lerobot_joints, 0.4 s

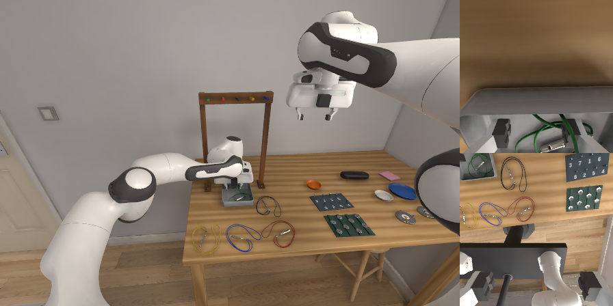R joints 6 -1 5 81 0 100 11, 578 -256 483, 0 0 -100, 0 -100 0, 80. L joints -6 72 64 61 -62 78 52, 751 20 36, 0 0 -100, 9 -100 0, 48. Camera -73 4 692, 88 4 -48, 4 -100 0
{"right_j1.pos": 6.0, "right_j2.pos": -0.9, "right_j3.pos": 5.4, "right_j4.pos": 80.7, "right_j5.pos": 0.1, "right_j6.pos": 100.2, "right_j7.pos": 11.3, "right_grip.pos": 100, "left_j1.pos": -6.0, "left_j2.pos": 72.4, "left_j3.pos": 64.4, "left_j4.pos": 60.5, "left_j5.pos": -61.6, "left_j6.pos": 77.7, "left_j7.pos": 52.4, "left_grip.pos": 60}

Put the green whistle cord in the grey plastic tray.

{"right_j1.pos": 6.0, "right_j2.pos": -0.9, "right_j3.pos": 5.4, "right_j4.pos": 80.7, "right_j5.pos": 0.1, "right_j6.pos": 100.2, "right_j7.pos": 11.3, "right_grip.pos": 100, "left_j1.pos": -11.4, "left_j2.pos": 72.8, "left_j3.pos": 68.2, "left_j4.pos": 67.7, "left_j5.pos": -62.5, "left_j6.pos": 72.9, "left_j7.pos": 55.0, "left_grip.pos": 23}
